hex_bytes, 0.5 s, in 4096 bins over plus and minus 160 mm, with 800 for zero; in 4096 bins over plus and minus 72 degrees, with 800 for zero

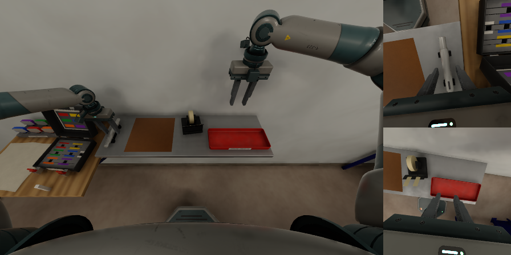R 201 366 430, 0 100 0, 100 0 0, 42. L -459 596 439, 0 100 0, -100 0 0, 55. Base. Head 0 52. Camera 1508, 0 79 62, 100 0 0

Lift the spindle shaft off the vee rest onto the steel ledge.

800800800800800800AB37FC7FE787800800800FFA800800800800800
